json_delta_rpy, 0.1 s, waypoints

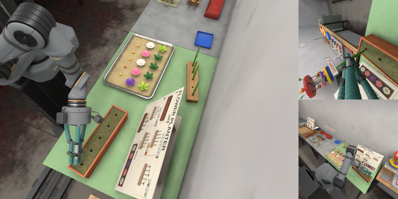R 432 -326 157, 29 -82 -50, -61 24 -75, 13. Base. Camera 715 -353 871, -15 45 -88, 93 37 3

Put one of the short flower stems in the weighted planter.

{"arm": {"position": {"x": 1.3, "y": -3.5, "z": -1.3}, "rotation": {"roll": 0.0, "pitch": -0.1, "yaw": 0.2}, "grip": 0.07}, "base": {"forward": 0.0, "left": 0.4, "turn_left": 0.0}}
